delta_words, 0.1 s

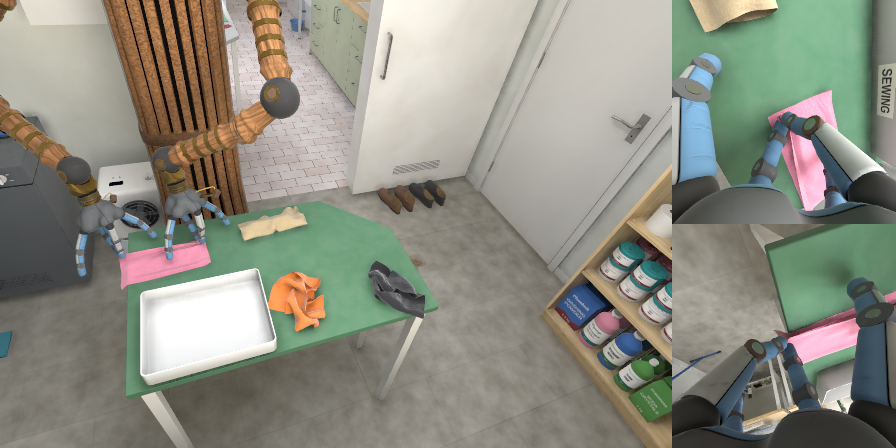R -608 991 800, 28 92 -28, 71 -40 -58, 0, tips 0 -7 180, 115 0 177, 0 8 183, -115 0 177. L -375 992 884, 27 92 -28, 73 -39 -56, 0, tips 0 8 181, 115 0 177, -1 -6 182, -115 0 177. Base. Camera 1860, 7 70 71, 100 -9 0

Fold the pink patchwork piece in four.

R left 2 up 1 near 1 tipnear 2 tipright 1 open 1t500519488i501500500m500469482r499500500 L up 1 away 2 tipnear 2 tipright 3t500479487i500500500m501529483r500500500 B500500500
